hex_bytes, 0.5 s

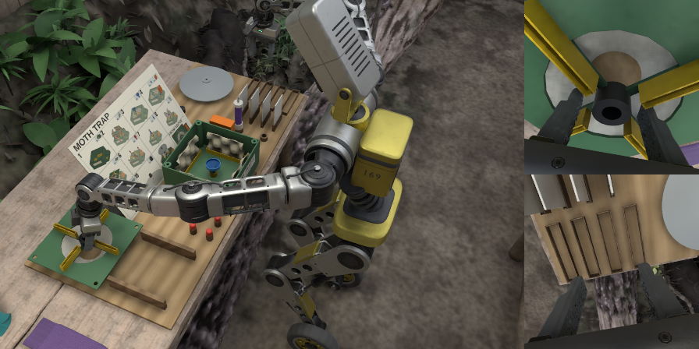R 34 1072 1476, 0 100 0, -92 0 39, 55. L -459 1214 786, -26 96 -10, 37 0 -93, 58. Base. Camera 1289, 2 76 65, 100 -3 0

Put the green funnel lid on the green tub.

8008008008008008007F08057FD803800800800D73800800800
